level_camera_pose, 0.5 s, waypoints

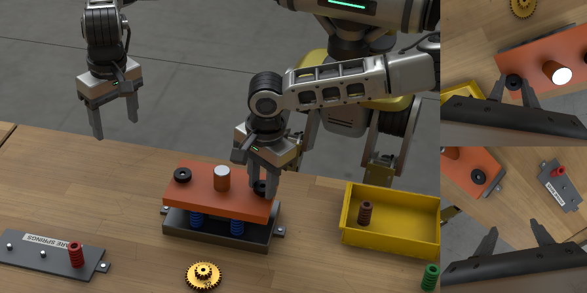R -201 772 990, 0 100 0, -75 0 -67, 68. L 73 853 905, 0 100 0, -68 0 73, 32. Base. Camera 972, 0 64 77, 100 1 0
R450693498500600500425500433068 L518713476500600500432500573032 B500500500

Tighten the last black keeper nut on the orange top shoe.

L518713476500600500543500590000
